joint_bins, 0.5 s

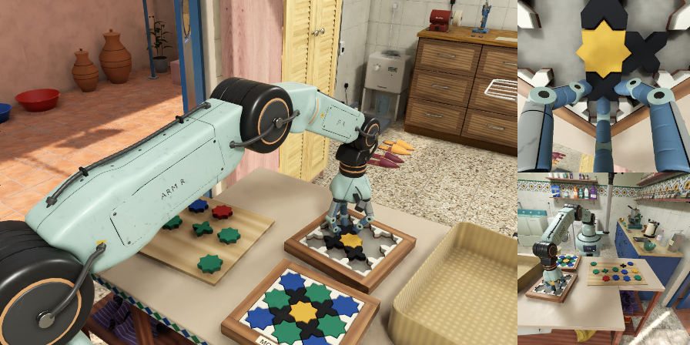R joints 18 63 48 3 63 -107, 632 -215 31, 1 0 -100, 4 100 0, 22, tips 0 -25 146, 20 12 146, -7 4 146. Torso joints 285. Base. Camera -229 -378 641, 80 37 -48, 42 -91 0

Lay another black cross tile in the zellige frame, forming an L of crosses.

128 128 128 128 128 128 80 128 117 128 139 134 129 109 138 130 128 128 128 128
